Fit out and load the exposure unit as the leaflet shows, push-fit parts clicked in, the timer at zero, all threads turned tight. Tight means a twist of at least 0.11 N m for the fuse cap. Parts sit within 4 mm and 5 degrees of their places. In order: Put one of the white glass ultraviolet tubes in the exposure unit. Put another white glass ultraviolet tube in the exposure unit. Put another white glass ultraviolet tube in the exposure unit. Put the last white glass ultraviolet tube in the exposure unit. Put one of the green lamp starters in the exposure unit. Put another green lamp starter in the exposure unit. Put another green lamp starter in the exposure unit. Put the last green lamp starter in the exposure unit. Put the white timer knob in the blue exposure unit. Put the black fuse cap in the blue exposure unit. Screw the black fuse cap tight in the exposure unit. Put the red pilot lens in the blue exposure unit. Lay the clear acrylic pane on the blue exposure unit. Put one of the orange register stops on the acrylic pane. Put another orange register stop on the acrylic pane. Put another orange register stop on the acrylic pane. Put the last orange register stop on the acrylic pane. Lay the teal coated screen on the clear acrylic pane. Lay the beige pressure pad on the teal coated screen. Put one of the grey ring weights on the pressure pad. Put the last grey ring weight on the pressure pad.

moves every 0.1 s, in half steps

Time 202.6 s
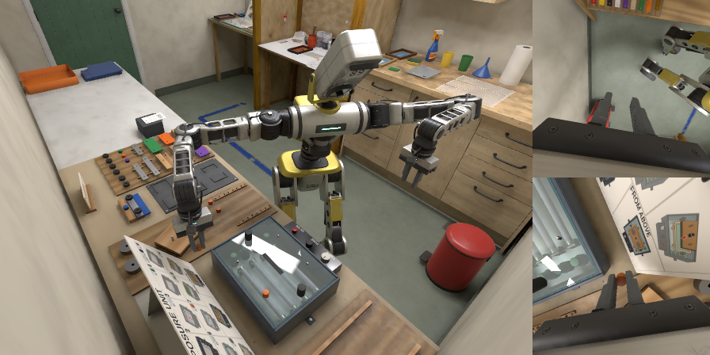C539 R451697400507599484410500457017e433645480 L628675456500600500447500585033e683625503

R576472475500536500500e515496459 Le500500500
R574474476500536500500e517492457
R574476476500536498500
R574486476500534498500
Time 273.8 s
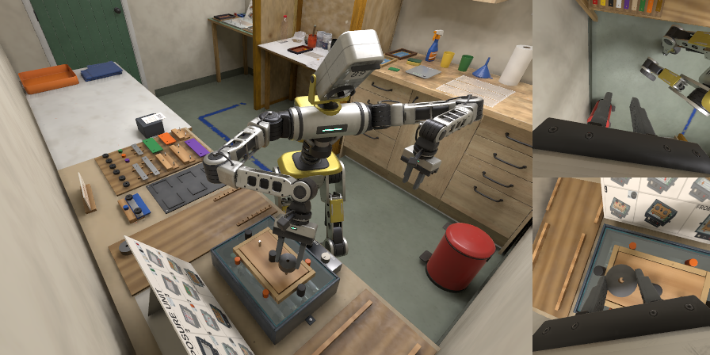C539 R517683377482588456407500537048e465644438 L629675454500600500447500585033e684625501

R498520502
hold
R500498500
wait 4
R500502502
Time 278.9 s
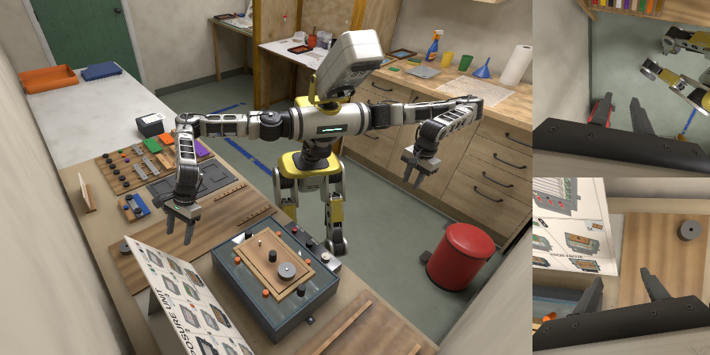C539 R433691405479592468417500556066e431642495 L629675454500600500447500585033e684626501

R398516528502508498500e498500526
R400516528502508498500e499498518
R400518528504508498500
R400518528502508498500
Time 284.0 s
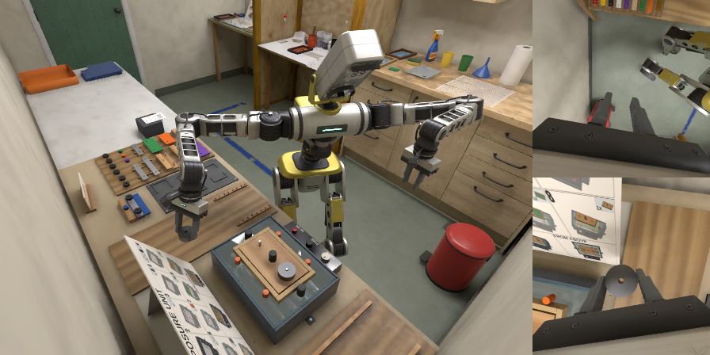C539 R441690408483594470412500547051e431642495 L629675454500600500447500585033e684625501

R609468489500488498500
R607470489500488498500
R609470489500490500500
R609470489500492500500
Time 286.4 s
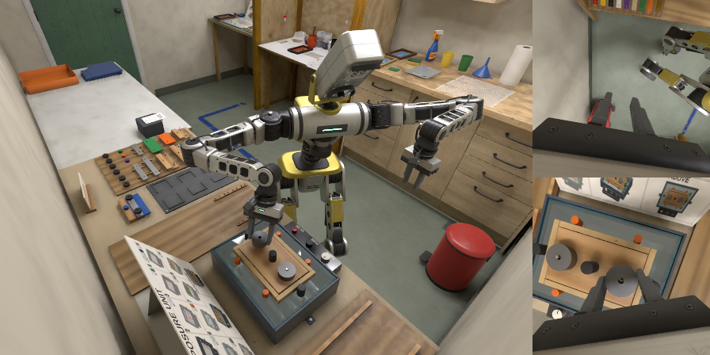C539 R497690403488594468407500536051e443645459 L629675454500600500447500585033e684625501

hold
hold
hold
hold
R500504500
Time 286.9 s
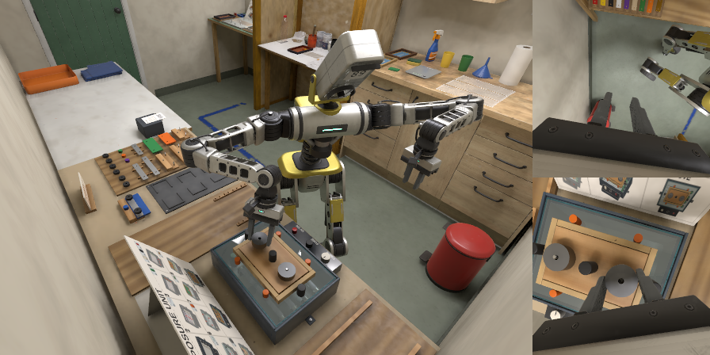C539 R497691403488594468407500537051e443646459 L629675454500600500447500585033e684625501

R500508500
R500514500
R500516500
R500514500
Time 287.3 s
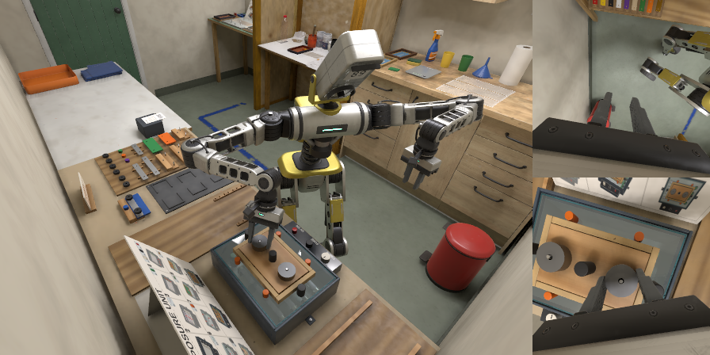C539 R497695403488594468407500536051e443647459 L629675454500600500447500585033e684625501

R500510500
hold
hold
hold
R500502500500500500510
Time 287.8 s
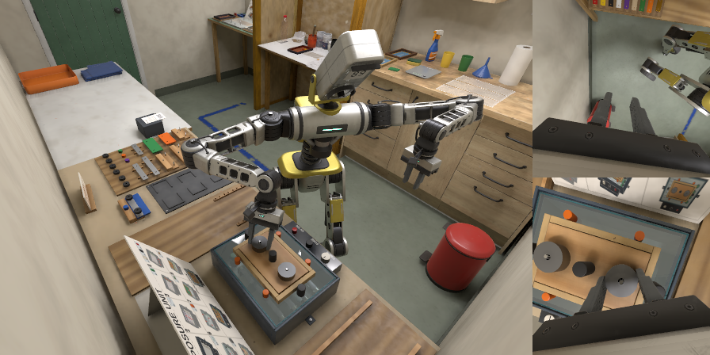C539 R497695403488594468407500537051e443647459 L629675454500600500447500585033e684625501

hold
hold
hold
R502494502
R504480504
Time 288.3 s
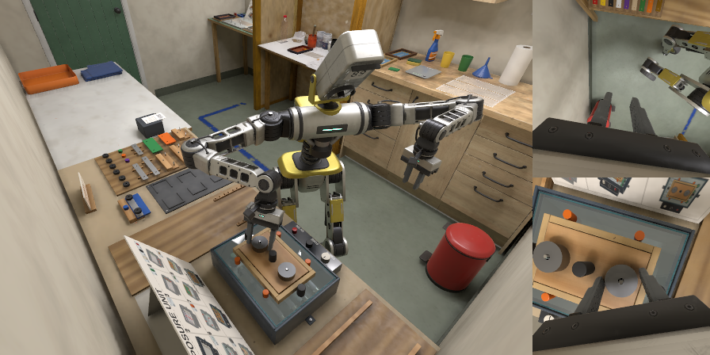C539 R497695403488594468407500537061e443647459 L629675454500600500447500585033e684625501

R508462506
R512448507502500500500
R513436509504500498540
R516424507506500498540
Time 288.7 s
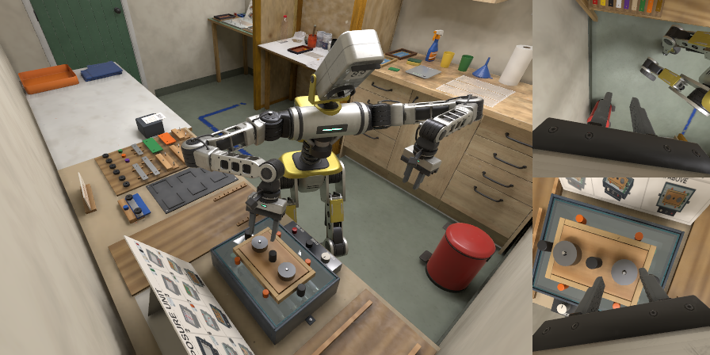C539 R499684404488594469407500537066e444644457 L629675454500600500447500585033e684625501

R514420507512500497540e517470477 Le500500500
R510422505520500493513
R500434504525500490500
R488452501529500488500
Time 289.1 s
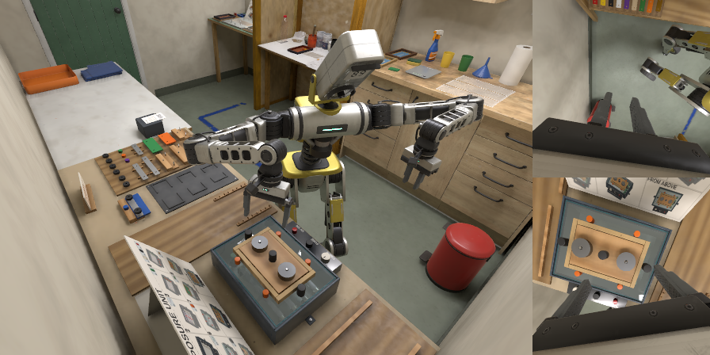C539 R501668406493598482407500537110e448639453 L629675454500600500447500585033e684625501

R482468499529500490500e506482494
R484480499523500491500e504478498
R488488499514500495500e502484500
Re500492502
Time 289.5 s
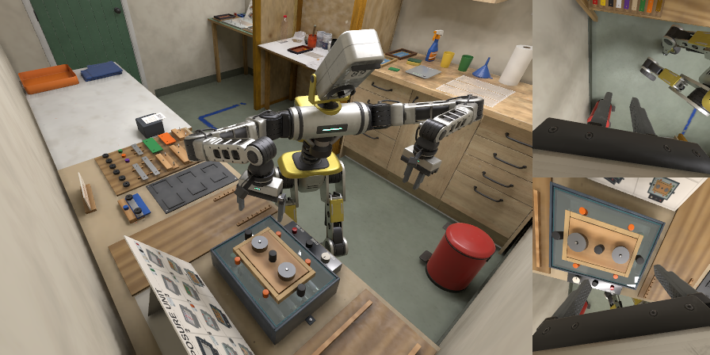C539 R497662405500600499407500536110e449635452 L629675454500600500447500585033e684625501

hold
R500500500500502500500
hold
hold
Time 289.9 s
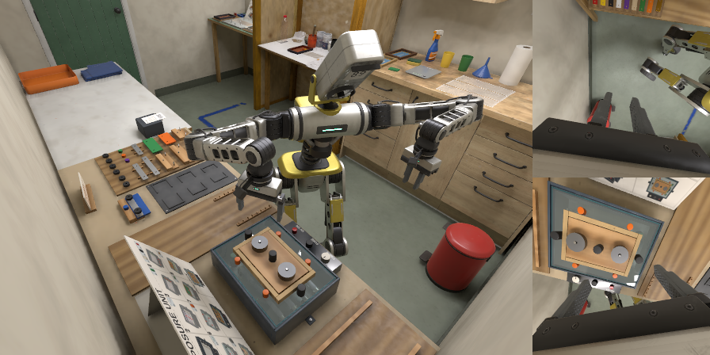C539 R497662405500600500407500537110e449634452 L629675454500600500447500585033e684625501

hold
hold
hold
hold
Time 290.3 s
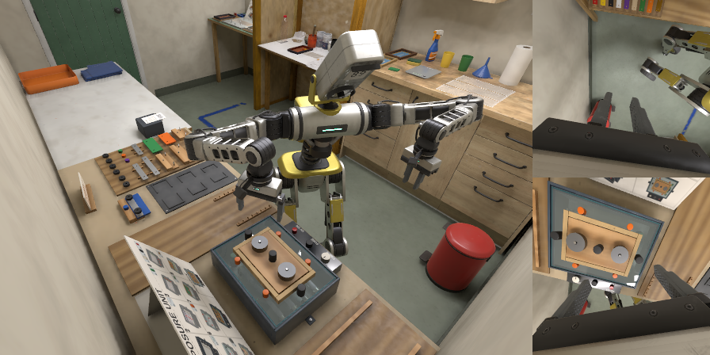C539 R497662405500600500407500537110e449634452 L629675454500600500447500585033e684625501

hold
hold
hold
hold
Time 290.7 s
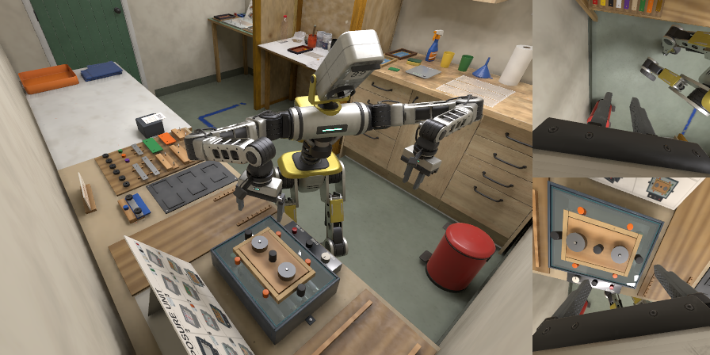C539 R497662405500600500407500537110e449634452 L629675454500600500447500585033e684625501

done
